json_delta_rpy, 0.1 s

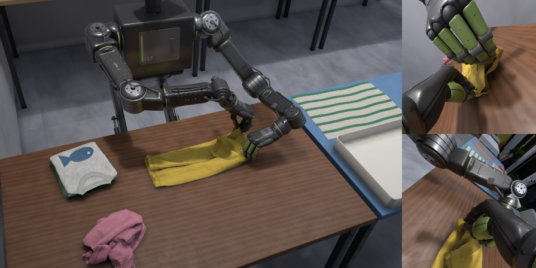R 406 226 91, -1 -1 -100, 8 100 -1, 0, tips 16 42 123, 21 57 125, 5 57 125, -13 52 122, -28 54 110. L 499 230 27, 0 -33 -94, 0 94 -33, 0, tips 15 -37 126, 22 -52 126, 4 -52 126, -12 -47 122, -28 -49 110. Base. Camera 1447 -396 1138, -67 30 -68, 36 93 6

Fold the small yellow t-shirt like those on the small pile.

{"left": {"position": {"x": 1.6, "y": -0.3, "z": 5.8}, "rotation": {"roll": 0.8, "pitch": -0.1, "yaw": 0.0}}}
